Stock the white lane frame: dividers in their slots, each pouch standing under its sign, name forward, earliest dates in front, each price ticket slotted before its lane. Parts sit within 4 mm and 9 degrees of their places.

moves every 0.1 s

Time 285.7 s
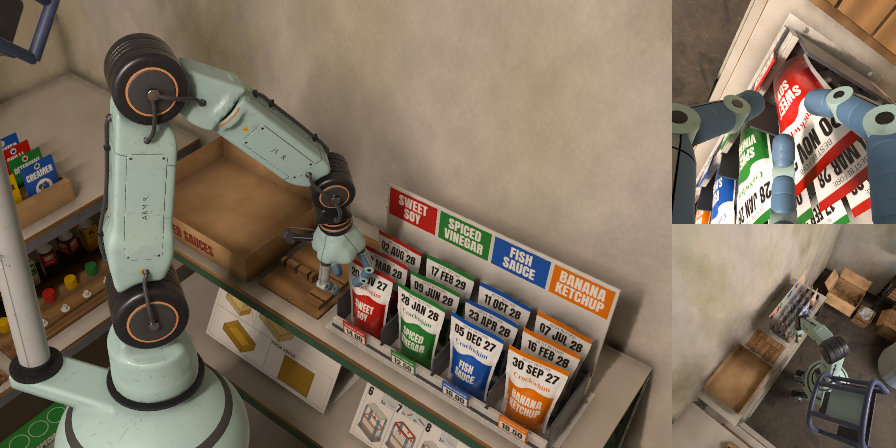C540 R500742501509599510560487579033t500476646i522512647m479512647e433622476

hold
hold
hold
hold
R497495503t500494500i505503499m495503500
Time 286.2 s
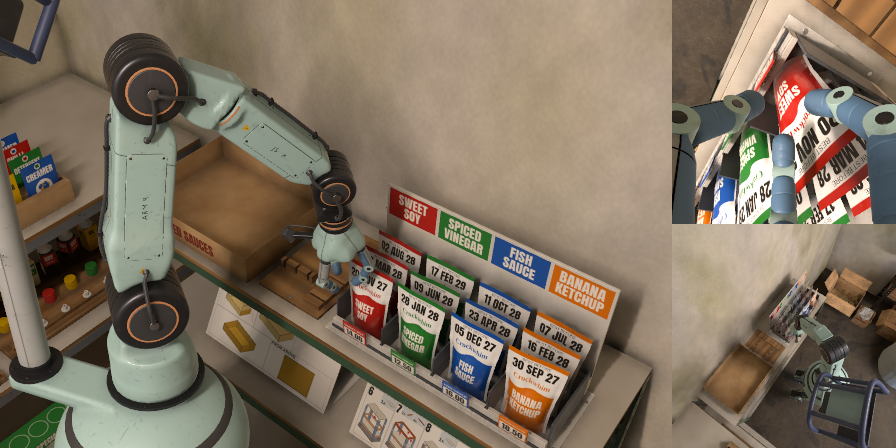C540 R500741501508599510561487579033t500476646i522512647m479512647e432622476

R494488506499499501500t500482500i515509499m484509500
R488479511497500502500t500477500i520511500m480512500
R484472516496501503500i516509500
R479467521496501503500
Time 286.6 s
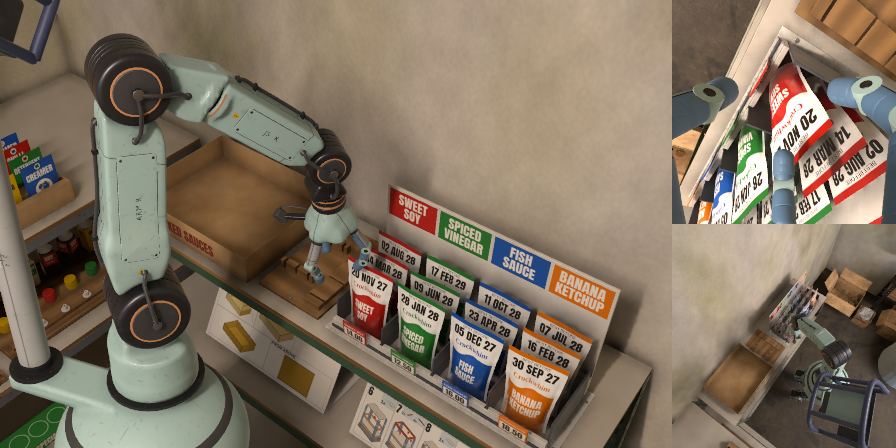C540 R495733506506600506561492579074t500454646i539522647m462522647e426621473

R477465523496501504500t500497500
R478468521497501503500
R481473518498501503500
R486481513
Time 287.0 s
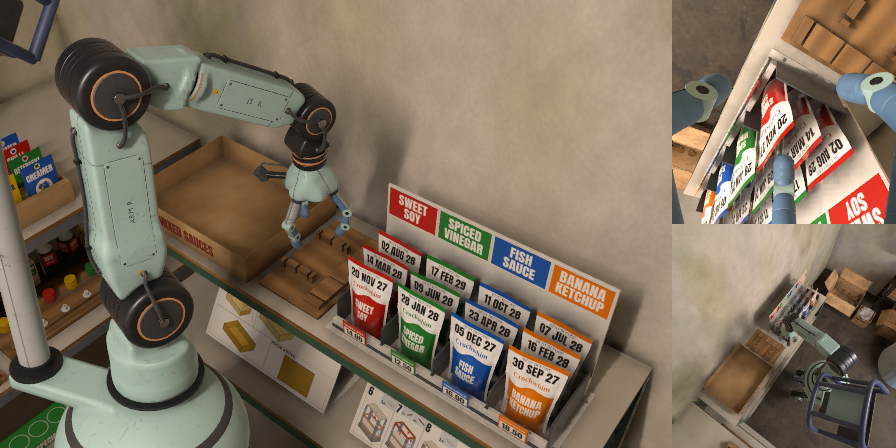C540 R485719515502600501563498578080t500452646i542524646m458524647e420621469

R492489508499500501500
R497495504
hold
hold
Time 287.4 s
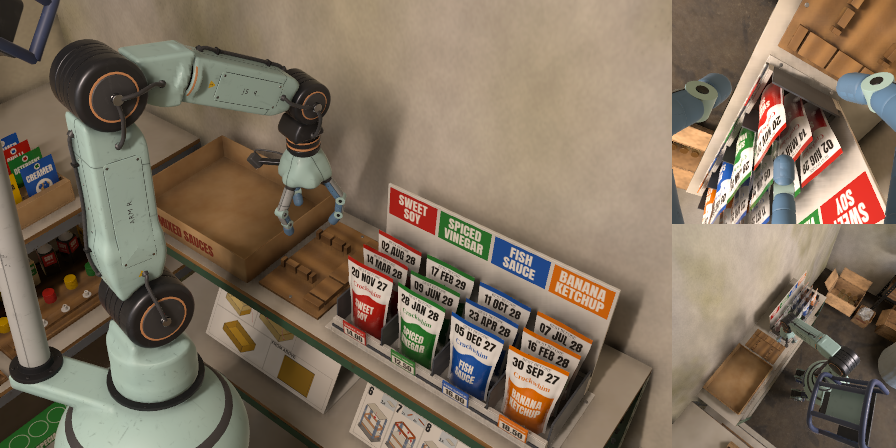C540 R483716517501600500563499578081t500452646i542524646m458524647e419621468

hold
hold
hold
hold
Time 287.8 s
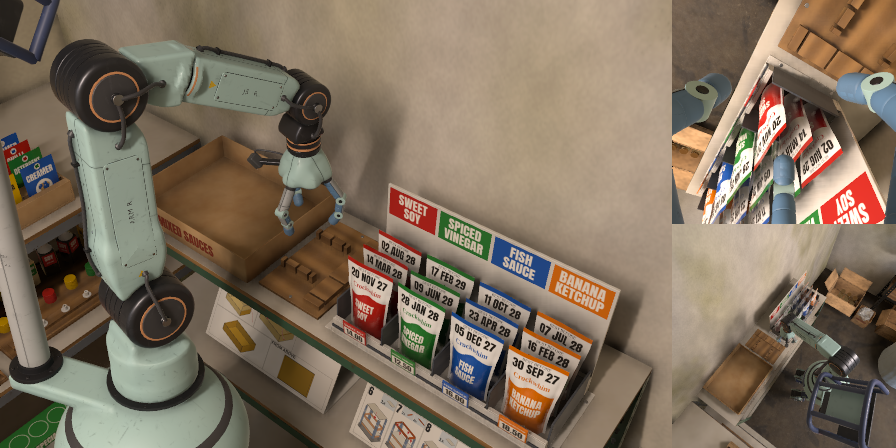C540 R483716517501600500563499578081t500452646i542524646m458524647e419621468

hold
hold
hold
hold
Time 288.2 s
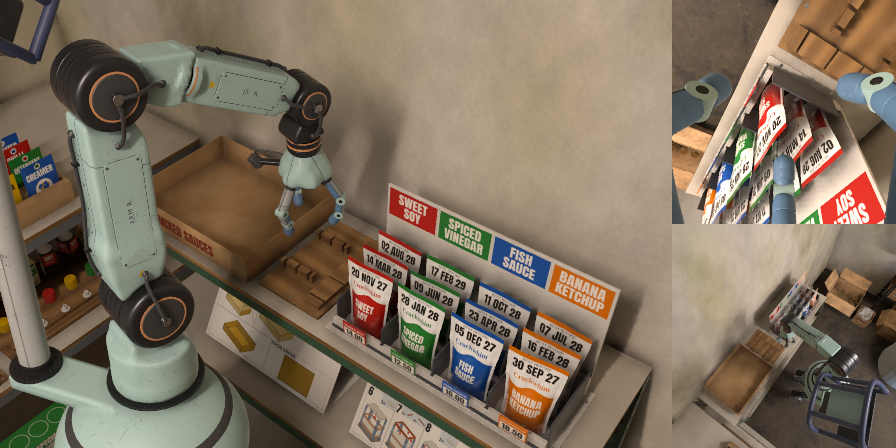C540 R483716517501600500563499578081t500452646i542524646m458524647e419621468

done
